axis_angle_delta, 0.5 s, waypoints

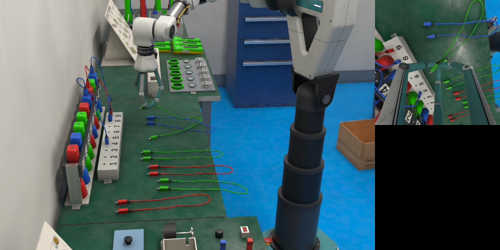R 439 -391 120, 1 0 -100, -27 96 0, 6, tips 0 -13 199, 6 5 198, -6 5 198. Base. Camera 1041 1111 863, -41 -79 -45, -89 46 0

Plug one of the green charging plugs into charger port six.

position: 3.4 -0.8 11.5; rotation: -0.06 -0.01 1.00 32.3; gripper: 0.6; thumb: 0.0 2.1 -0.8; index: -0.7 -1.5 -0.5; middle: 0.7 -1.7 -0.6
base: 0.0 0.0 0.0
